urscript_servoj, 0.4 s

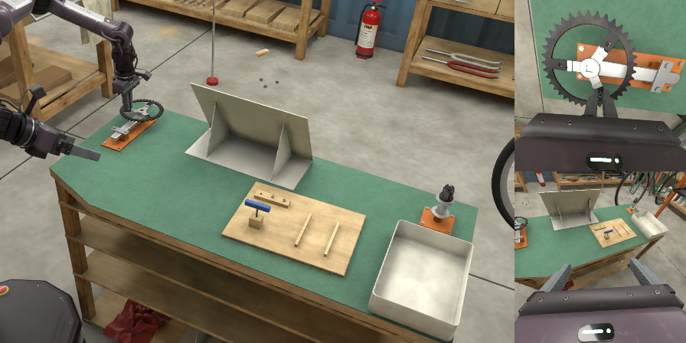R joints 6 80 27 140 -67 3 -86, 451 -210 1261, 67 45 -59, 67 -72 20, 110. L joints 91 82 -117 82 -64 3 -110, 391 548 912, 0 1 -100, -37 -93 -1, 9. Torso joints 828. Base. Camera 791 -1212 1992, 5 79 -61, 100 0 7
servoj([0.1025, 1.3968, 0.4692, 2.4380, -1.1720, 0.0553, -1.4945]) # right
rq_move(0) # right
servoj([1.5872, 1.4253, -2.0436, 1.4348, -1.1140, 0.0560, -1.9251]) # left
rq_move(234) # left
set_torso([0.828])
set_base([0.000, 0.000, 0.0000])

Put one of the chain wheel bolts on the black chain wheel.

servoj([0.1026, 1.3991, 0.4674, 2.4370, -1.1696, 0.0556, -1.4943]) # right
servoj([1.5869, 1.4239, -2.0470, 1.4343, -1.1086, 0.0590, -2.7782]) # left
rq_move(241) # left
set_base([0.000, 0.000, 0.0001])
